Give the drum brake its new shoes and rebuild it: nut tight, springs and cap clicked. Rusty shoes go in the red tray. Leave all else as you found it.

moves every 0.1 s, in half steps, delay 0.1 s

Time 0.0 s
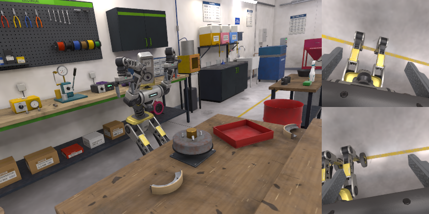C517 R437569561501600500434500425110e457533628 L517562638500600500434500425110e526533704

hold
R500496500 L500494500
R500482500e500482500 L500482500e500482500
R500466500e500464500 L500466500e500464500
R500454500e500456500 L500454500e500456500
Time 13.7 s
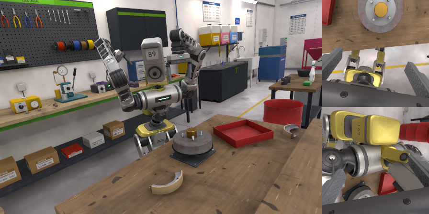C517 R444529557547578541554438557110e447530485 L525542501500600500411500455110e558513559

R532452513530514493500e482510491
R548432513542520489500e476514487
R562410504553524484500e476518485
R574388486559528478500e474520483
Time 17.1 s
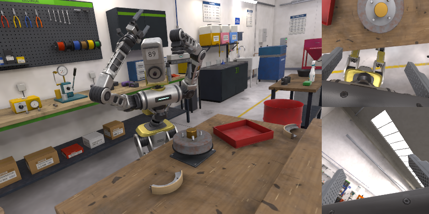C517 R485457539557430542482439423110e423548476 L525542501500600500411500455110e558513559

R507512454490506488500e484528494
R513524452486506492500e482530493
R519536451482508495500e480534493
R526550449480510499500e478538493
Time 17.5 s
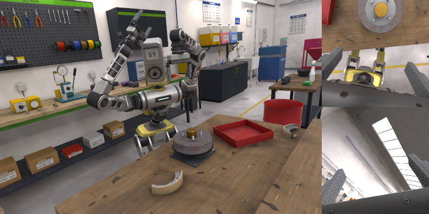C517 R488462529554430546474434430110e420554475 L525542501500600500411500455110e558513559

R542572445474512507500
R549590449472510515500e474536499
R555614478469500529500e480526501
R555636528467482549500e492512500
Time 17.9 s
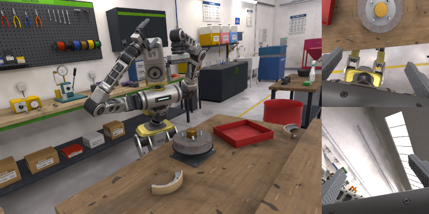C517 R498482520564448556480418447110e415562474 L525542501500600500411500455110e558513559

R548652569466466567500e508492498
R534664583468462579500e518484497
R512670574466468583500e518484497
R490672558462474585500e522480499
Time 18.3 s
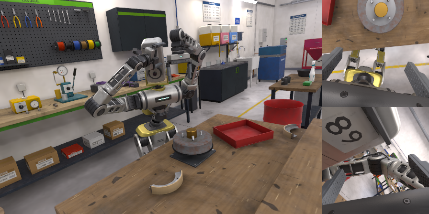C517 R505517535560502580540413472110e418560474 L525542501500600500411500455110e558513559

R473668539459480587500e524478499
R461662517458486585500e524478499
R450650495454494583500e524478499
R443636476450502581500e524480499
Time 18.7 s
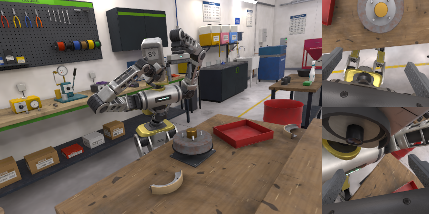C517 R497552540532558575587451501110e422556473 L525542501500600500411500455110e558513559

R439618458446510574500e522480501
R438598444444514568500e520478503
R440578434444518560500e520482503
R450558419445528550500e514488502
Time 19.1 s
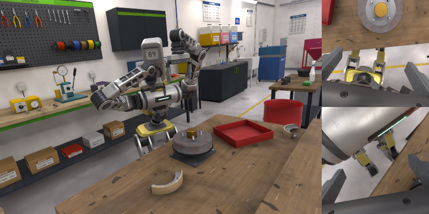C517 R484575528498591541600502501110e427552473 L525542501500600500411500455110e558513559

R477538401449540533500e500494502
R503520396460546513500e486500504
R517508402472546497500e478508503
R517504412478542491500
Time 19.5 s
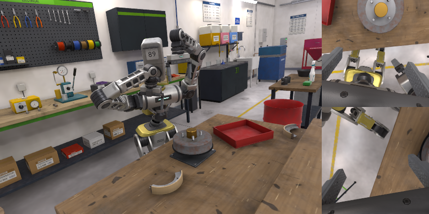C517 R483580507493599514593511466110e424552474 L525542501500600500411500455110e558513559

R512504422482536493500
R506502434484530496500
R502502446486524496500
R499500460490520496500
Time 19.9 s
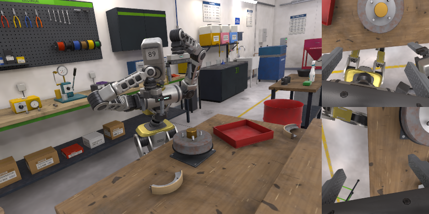C517 R484581492499600503583503444110e420554475 L525542501500600500411500455110e559513559

R499500474494512498500
R500500486496506500500
R500500496
hold
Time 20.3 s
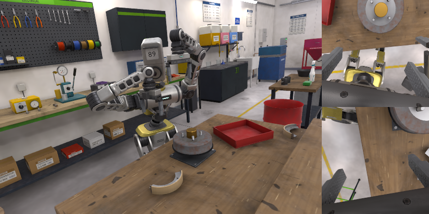C517 R484581488500600500579500439110e419554475 L525542501500600500411500455110e559513559

hold
hold
L502514496500498500460e512508492
L504532490500496500500e524514487
L511560480500490500500
